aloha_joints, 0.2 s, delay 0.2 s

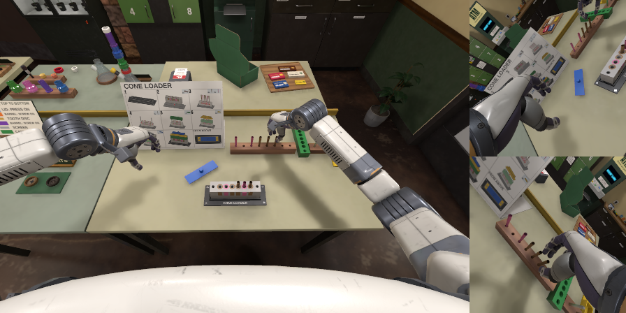R joints 37 29 -41 89 35 -65 16, 626 -157 126, 0 0 -100, 94 35 0, 27, tips 15 26 125, 24 68 125, 7 67 125, -10 40 66, -21 39 59. L joints 55 76 -70 126 56 -51 33, 464 267 216, 0 0 -100, -91 41 0, 59, tips 15 -9 124, 24 -84 126, 6 -84 125, -10 -40 66, -22 -39 60. Torso joints 784. Base. Head 0 55. Camera 122 0 706, 57 0 -82, 0 -100 0
[0.955, 1.334, -1.224, 2.203, 0.970, -0.882, 0.576, 0.62, 0.015, -0.009, 0.124, 0.024, -0.084, 0.126, 0.006, -0.084, 0.125, -0.010, -0.040, 0.066, -0.022, -0.039, 0.060, 0.652, 0.509, -0.716, 1.552, 0.618, -1.136, 0.274, 0.28, 0.015, 0.026, 0.125, 0.024, 0.068, 0.125, 0.007, 0.067, 0.125, -0.010, 0.040, 0.066, -0.021, 0.039, 0.059, 0.784, 0.000, 0.000, 0.000, 0.002, 0.961]

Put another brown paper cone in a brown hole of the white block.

[0.955, 1.335, -1.224, 2.204, 0.971, -0.881, 0.576, 0.62, 0.015, -0.009, 0.124, 0.024, -0.084, 0.126, 0.006, -0.084, 0.125, -0.010, -0.040, 0.066, -0.021, -0.039, 0.060, 0.656, 0.481, -0.721, 1.390, 0.636, -1.017, 0.187, 0.28, 0.015, 0.026, 0.125, 0.024, 0.068, 0.125, 0.007, 0.068, 0.125, -0.010, 0.040, 0.065, -0.021, 0.039, 0.059, 0.784, 0.000, 0.000, 0.000, 0.001, 0.960]
